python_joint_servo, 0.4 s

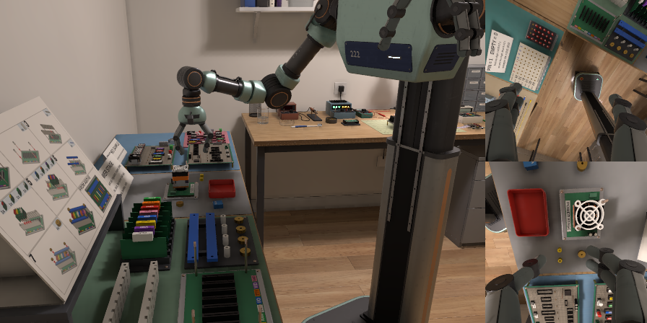R joints 16 31 91 31 -107 24, 485 -413 128, 0 1 -100, 92 -39 0, 60, tips 0 -39 145, 12 38 147, -12 38 147. L joints -2 147 113 -36 69 -77, 410 361 496, 0 0 -100, 0 -100 0, 126, tips 0 75 145, 12 -74 147, -12 -74 147. Torso joints 806. Base. Camera 948 782 526, -45 -83 -33, -88 48 0
right.servo_j([0.275, 0.539, 1.592, 0.548, -1.860, 0.412])
right.gripper.move(0.060)
right.move_thumb(0.000, -0.039, 0.145)
right.move_index(0.012, 0.038, 0.147)
right.move_middle(-0.012, 0.038, 0.147)
left.servo_j([-0.033, 2.558, 1.969, -0.629, 1.209, -1.340])
left.gripper.move(0.126)
left.move_thumb(0.000, 0.075, 0.145)
left.move_index(0.012, -0.074, 0.147)
left.move_middle(-0.012, -0.074, 0.147)
torso.move(0.806)
base.move(0.000, 0.000, 0.000)

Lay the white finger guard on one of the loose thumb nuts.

right.servo_j([0.456, 0.360, 1.393, 0.341, -1.856, 0.335])
right.move_index(0.012, 0.039, 0.147)
right.move_middle(-0.012, 0.039, 0.147)
left.servo_j([-0.029, 2.556, 1.972, -0.631, 1.210, -1.338])
